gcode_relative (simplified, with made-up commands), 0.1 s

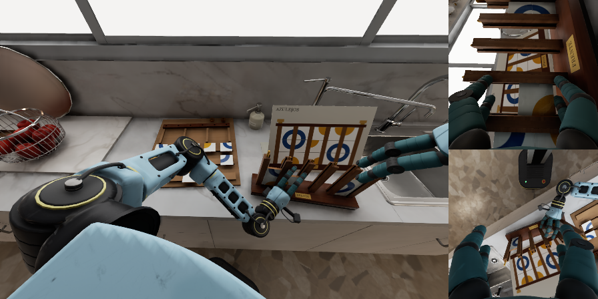R 380 -160 1306, 0 0 -100, 0 100 0, 112, tips 19 -66 131, 19 66 131, -19 66 131, -19 -66 131. L 498 -30 1028, 96 -27 1, 1 -1 -100, 96, tips 18 56 131, 19 -56 131, -19 -56 131, -19 60 130. Base. Head 32 49. Camera 120 40 1532, 56 35 -75, 52 -85 0

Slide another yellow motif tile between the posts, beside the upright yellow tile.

T2 G91 G1 X-1.1 Y0.0 Z-1.8 A0.0 B0.0 C0.0 S96.4
T2 M100 (ring) 0.0 -1.0 0.4
